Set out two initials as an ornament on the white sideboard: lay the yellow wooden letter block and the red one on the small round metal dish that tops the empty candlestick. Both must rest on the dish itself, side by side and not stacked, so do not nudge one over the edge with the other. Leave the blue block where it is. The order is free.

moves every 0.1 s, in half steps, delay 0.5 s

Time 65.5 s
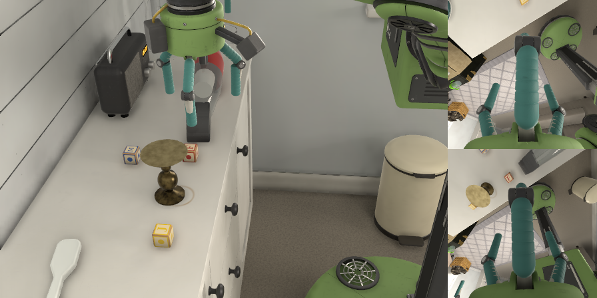C535 R484600510500600500514500599102e535556557 L486595413500600500514500599102e549545384

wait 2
Le505486509
Le508478515
R501500507 L506504497500500500471e515478511
R504500526 L529520487e529496484
R506500546 L552538474
R511500563 L577554463
R512498570 L588562458
R512498576 L596566457
R511500571 L590566462
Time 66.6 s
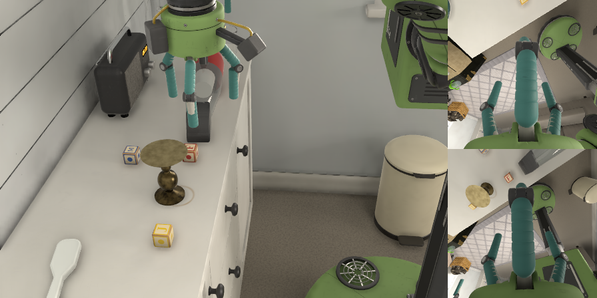C535 R484600511500600500514500599102e535556557 L486596412500600500514500599082e551542386

R509500557 L569556475
R505500541 L550544487
R504500531 L540538491e516578472
R503502530 L537536493
R504500529 L532544509e505564485
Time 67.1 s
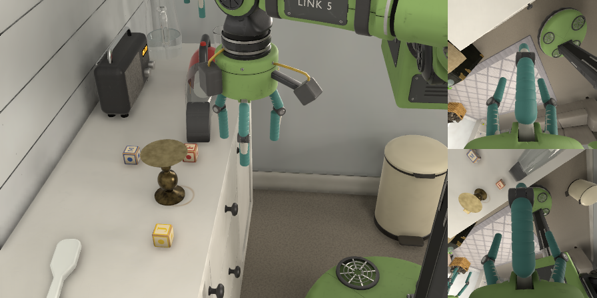C535 R486600526500600500514500599102e539556569 L505609403499600500514500599073e565552371

R506500530 L524554535e482564492
R504500529 L516560556e448610499
R500500521 L499544558e417656516
L485526549e414642530
L478514544e423586534
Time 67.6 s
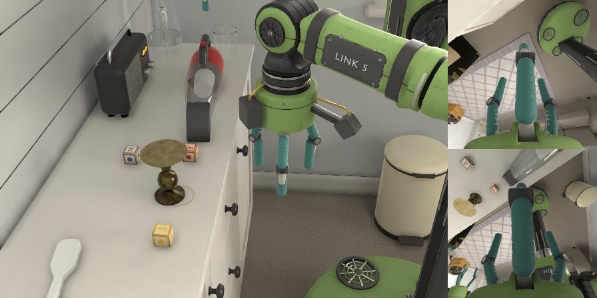C535 R488600536500600500514500599102e543558577 L517620401499600500514500599073e573575361

L481512542e442538528
R503500500 L481510547e446520530
L468514566e428518543
L452518590e409516558
R497502500 L441520605e400512572
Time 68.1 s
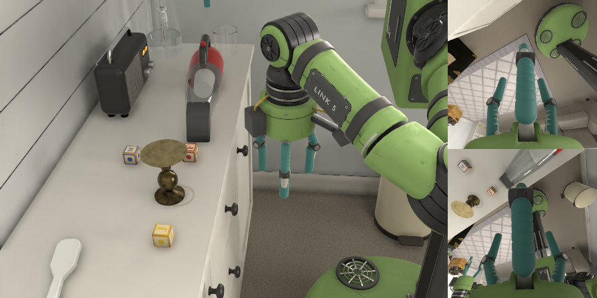C535 R488600540500600500514500599102e544558580 L517629412500600500514500599073e561598363

L439520609e406500577
L441520610e416486577
L444520610e422474578
L442518609e431464576
L441520608e436456582
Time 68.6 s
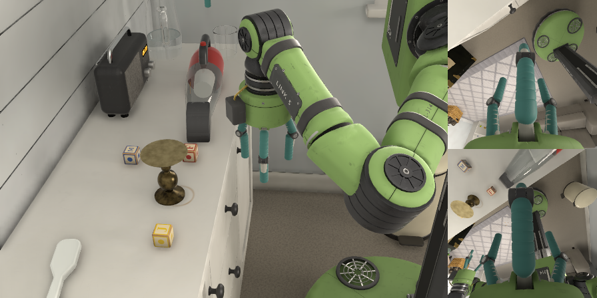C535 R488600540500600500514500599102e544558580 L510632427500600500514500599073e544605372

L441520608e445456582
L441520608e450474594
L441520608e457490601
L442524609
L442534606
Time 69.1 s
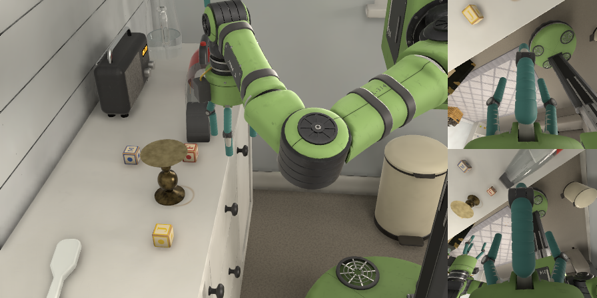C535 R488600540500600500514500599102e544558580 L496637453501600499514501599073e524601391

L445548603
L450566591
L456582580
L467594559
L478598541
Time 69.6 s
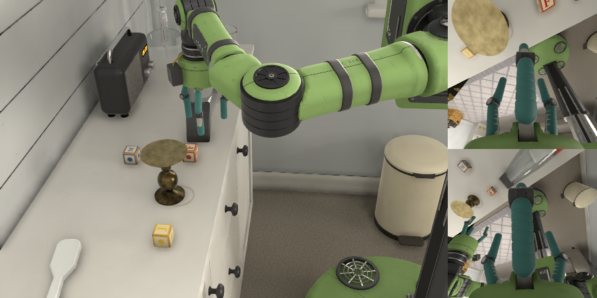C535 R488600540500600500514500599102e544558580 L480642480501600499514501599073e511596419

L488588522
L494572511
L500546503
hold
hold
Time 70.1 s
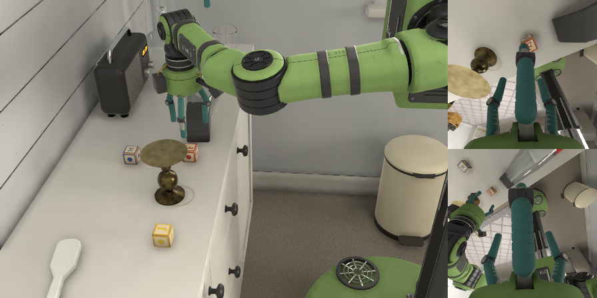C535 R488600540500600500514500599102e544558580 L471660497501600499514501599073e511603440

hold
L500524497
L500546494
L502558493
L500548494
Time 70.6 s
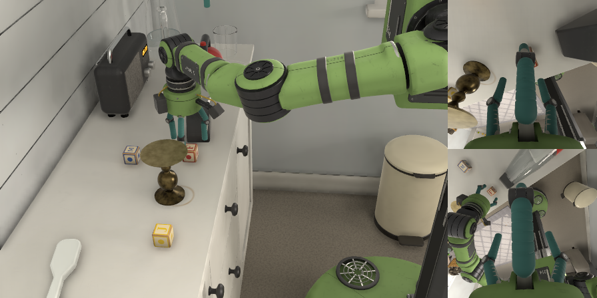C535 R488600540500600500514500599102e544558580 L470670499500600500514500599073e512608443

L500528497
hold
hold
L501500499500500500460
L500502500500500500460
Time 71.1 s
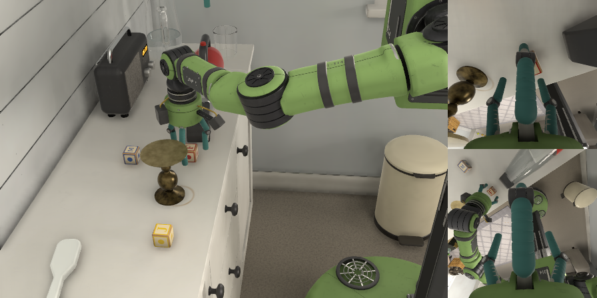C535 R488600540500600500514500599102e544558580 L470679498500600500514500599073e513612443

L500502500500500500460
L500502500500500500460
L500500500500500500460
hold
hold
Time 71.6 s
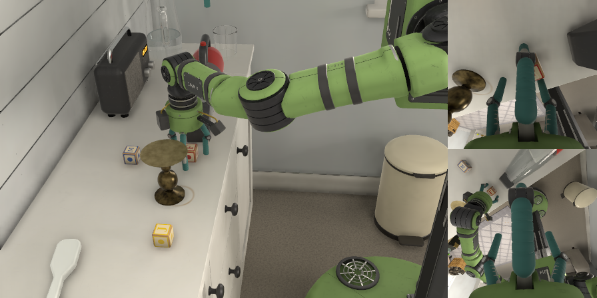C535 R488600540500600500514500599102e544558580 L471680497500600500514500599068e514613443

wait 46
L500496500
L500474500
L500444500
L500414500
L501396499
L500388497
L496388490e488440487
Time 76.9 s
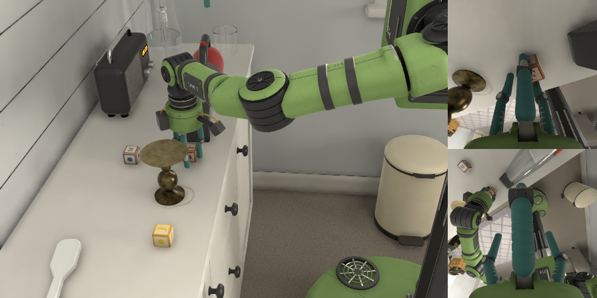C535 R488600540500600500514500599102e544558580 L471680498500600500514500599039e514613443

L490400468
L482416444
L473452417
L468482402
L468506402
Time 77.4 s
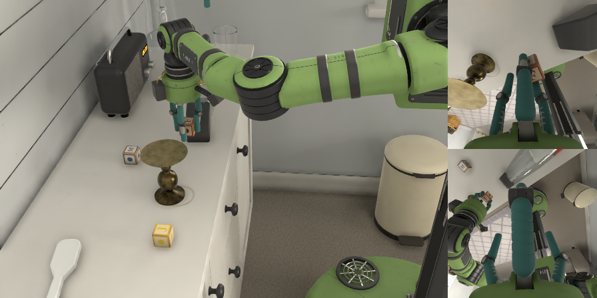C535 R488600540500600500514500599102e544558580 L470659497500600500514500599039e511605440

L472512415
L478512434
L484508452
L491504473
hold
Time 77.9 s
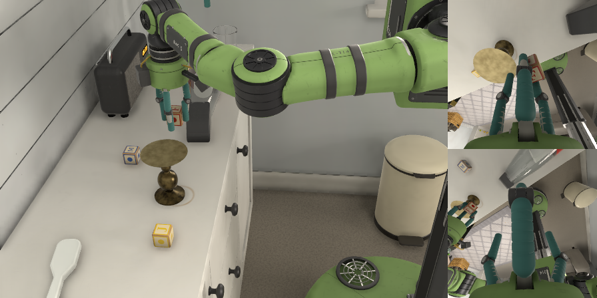C535 R488600540500600500514500599102e544558580 L465645481500600500514500599039e510596429

hold
hold
hold
hold
L500500500
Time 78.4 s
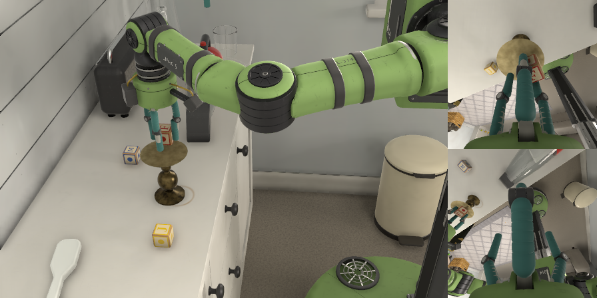C535 R488600540500600500514500599102e544558580 L461647468500600500514500599039e511598420

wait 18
L500512500
L499522501
L499524501
L499516501
hold
L501504501500498500533
L501502501
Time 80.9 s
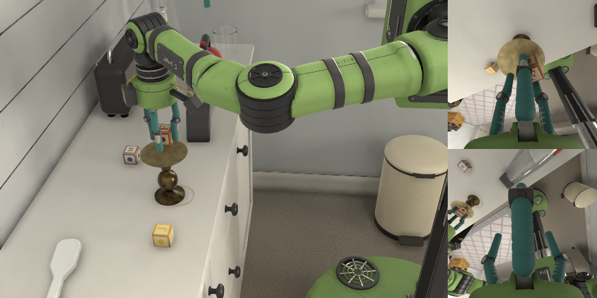C535 R488600540500600500514500599102e544558580 L461647468500600500514500599039e511598420

L500500500
hold
hold
hold
L501476489e498482491
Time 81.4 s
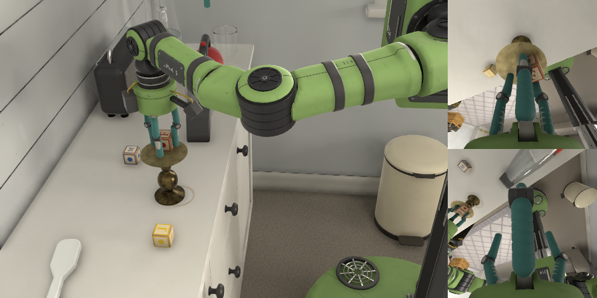C535 R488600540500600500514500599102e544558580 L461651469500600500514500599044e511600420

L499456472
L497462438
L499490406
L497522389500502500500
L497540389
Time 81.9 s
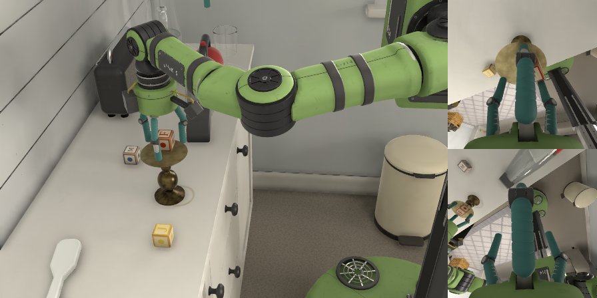C535 R488600540500600500514500599102e544558580 L461651469500600500513500599072e511600420

L497556395
L498562402
L499568412e526520455
L499570428
L500566452
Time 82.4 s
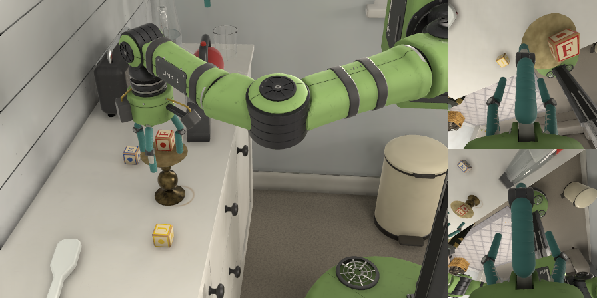C535 R488600540500600500514500599102e544558580 L461649448500600500514500599072e515598405

L500558473
L499534490
L499514496
hold
hold
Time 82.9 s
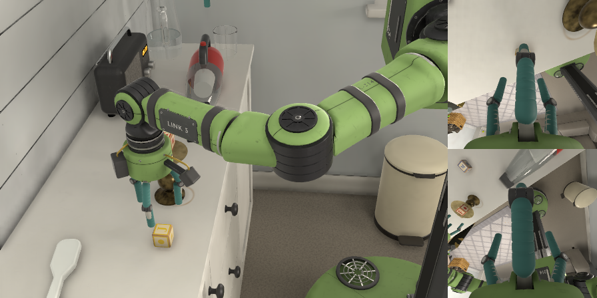C535 R488600540500600500514500599102e544558580 L460663430500600500514500599072e521603396

hold
L500524503
L500548503
L501560501
L499550499500502500460
L499532499500500500460
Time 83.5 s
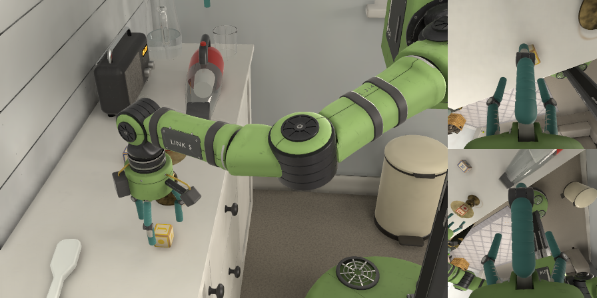C535 R488600540500600500514500599102e544558580 L460669428500600500514500599072e522606395

L500516500500500500460
L501504501500500500460
L500500500500500500460
L500500500
hold
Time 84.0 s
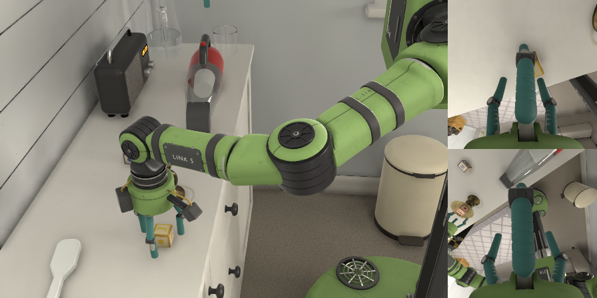C535 R488600540500600500514500599102e544558580 L460679428500600500515500599056e522610398

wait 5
L500474500
L500444500
L500412500
L503400500e497452484
L500390503
L500390508
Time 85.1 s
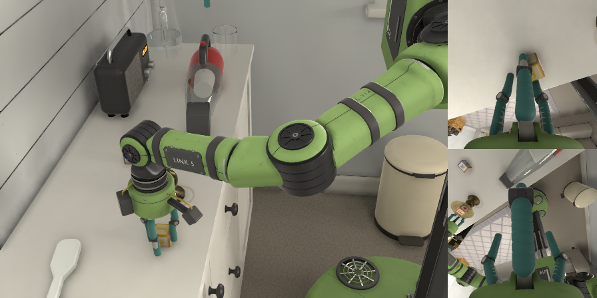C535 R488600540500600500514500599102e544558580 L460680428500600500514500599039e522611398

L498400531
L500418557
L497448583
L497478598
L497502598
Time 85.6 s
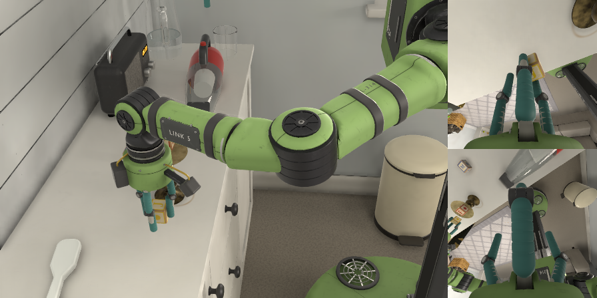C535 R488600540500600500514500599102e544558580 L460661428500600500514500599039e522602394

L497512586
L498512566
L500510548
L500506527
L501502513
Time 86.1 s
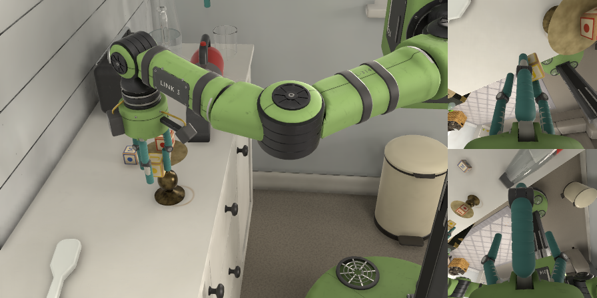C535 R488600540500600500514500599102e544558580 L460644444500600500514500599039e515596405

hold
hold
hold
hold
hold
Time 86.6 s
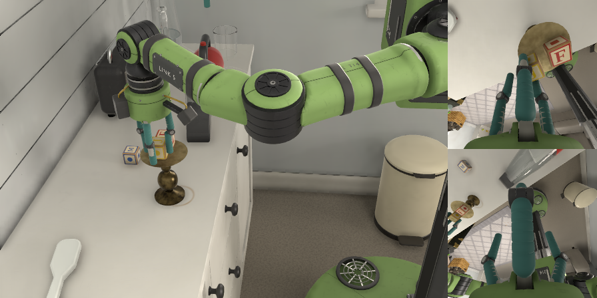C535 R488600540500600500514500599102e544558580 L459646457500600500514500599039e513597413

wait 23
L500512506500500503500e500496497
L501522510e500502500
L500522508e500508503
L500516506
hold
hold
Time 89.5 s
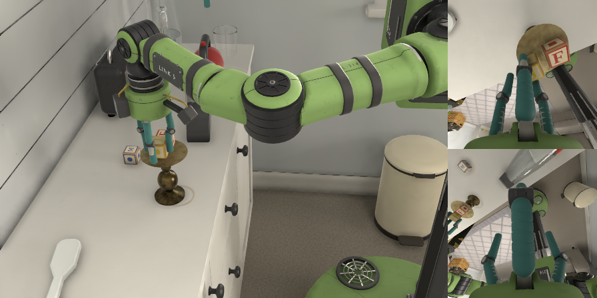C535 R488600540500600500514500599102e544558580 L459646457500600500514500599039e513597413

hold
hold
L500502500500500500533
hold
hold
hold
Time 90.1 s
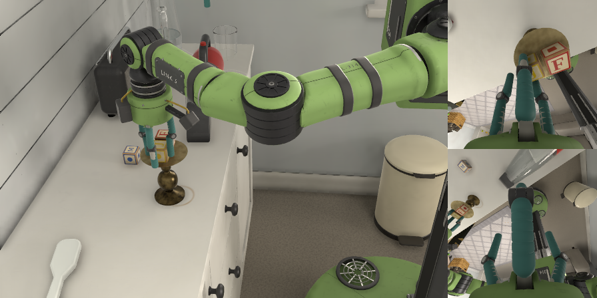C535 R488600540500600500514500599102e544558580 L459650459499600500514500599039e513598413

L500492500
L500462500
L501426499
L511396498
L526388496500500500530
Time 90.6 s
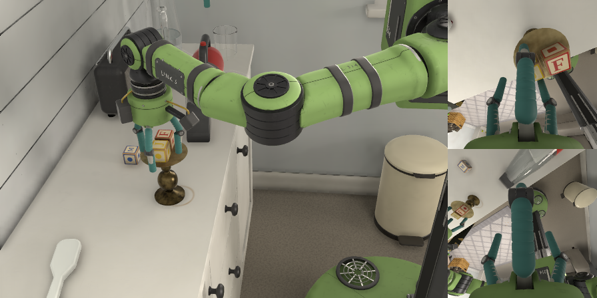C535 R488600540500600500514500599102e544558580 L459650459499600500514500599072e513599413

Re500500500 L550398490e510444464
L571418487e521438446
L580444484e526446442
L571464487e525460450
L544482489
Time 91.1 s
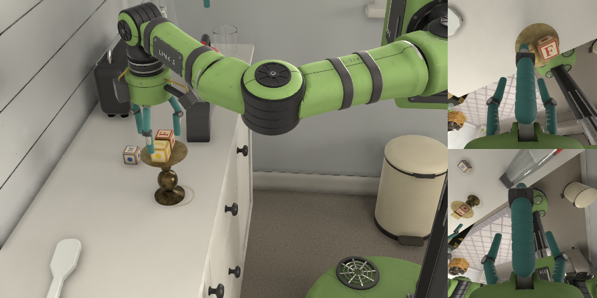C535 R488600540500600500514500599102e544558580 L461636458499600500514500599072e512594413

L519494497
hold
hold
hold
hold
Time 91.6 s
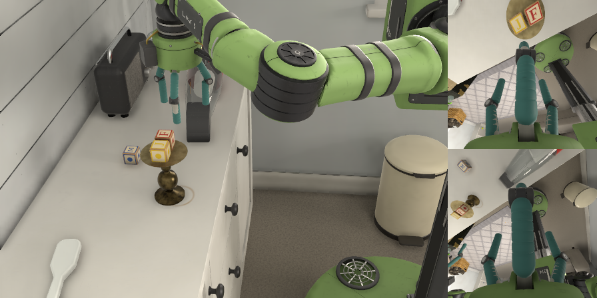C535 R488599540500600500514500599102e544558579 L477620455498600500514500599099e517581401

hold
hold
hold
hold
hold
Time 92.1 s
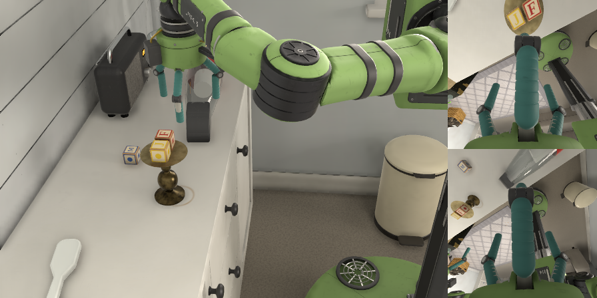C535 R488600540500600500514500599102e544558579 L477620455499600500514500599102e517581401

hold
hold
hold
hold
hold
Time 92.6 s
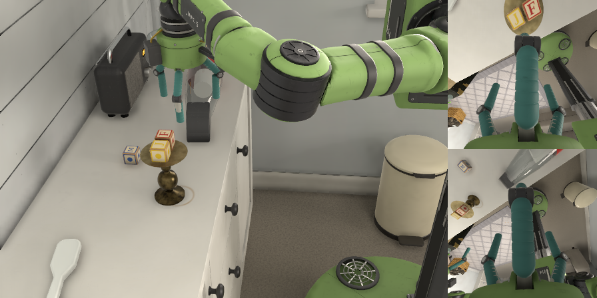C535 R488600540500600500514500599102e544558579 L477620455499600500514500599102e517581401

hold
hold
hold
hold
hold
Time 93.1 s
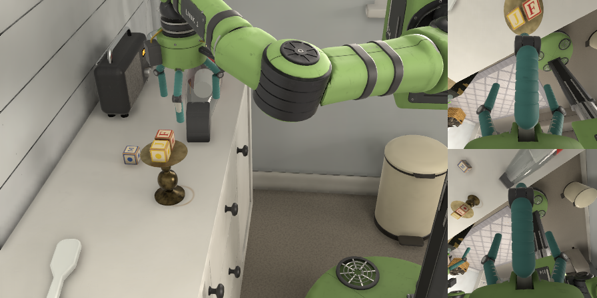C535 R488600540500600500514500599102e544558579 L477620455499600500514500599102e517581401

done
